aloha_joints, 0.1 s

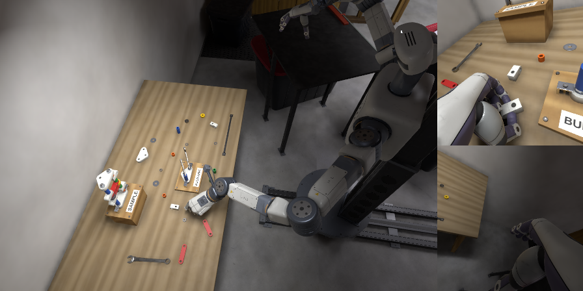R joints 123 39 -80 103 -92 97 -116, 507 -133 415, 0 0 -100, 100 0 0, 96, tips 15 -12 123, 21 106 124, 4 106 125, -13 107 122, -28 104 102. L joints 67 79 -89 84 41 -47 105, 562 618 1, 32 -8 -94, -39 -92 -5, 6, tips 18 -31 106, 18 -60 108, 6 -44 72, -10 -40 64, -21 -39 57. Torso joints 608. Base. Camera 184 936 1157, 33 -45 -83, -85 -53 -4
[1.173, 1.376, -1.561, 1.472, 0.713, -0.828, 1.839, 0.06, 0.018, -0.031, 0.106, 0.018, -0.060, 0.108, 0.006, -0.044, 0.072, -0.010, -0.040, 0.064, -0.021, -0.039, 0.057, 2.143, 0.681, -1.404, 1.797, -1.598, 1.701, -2.031, 1.00, 0.015, -0.012, 0.123, 0.021, 0.106, 0.124, 0.004, 0.106, 0.125, -0.013, 0.107, 0.122, -0.028, 0.104, 0.102, 0.608, 0.000, 0.000, 0.000]

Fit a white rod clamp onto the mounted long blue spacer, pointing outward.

[1.179, 1.382, -1.556, 1.481, 0.719, -0.837, 1.830, 0.00, 0.019, -0.038, 0.103, 0.020, -0.051, 0.104, 0.006, -0.044, 0.069, -0.010, -0.040, 0.061, -0.021, -0.039, 0.056, 2.143, 0.681, -1.404, 1.798, -1.598, 1.701, -2.031, 1.00, 0.015, -0.012, 0.123, 0.021, 0.106, 0.124, 0.004, 0.106, 0.125, -0.013, 0.107, 0.122, -0.028, 0.104, 0.102, 0.608, 0.000, 0.000, 0.000]
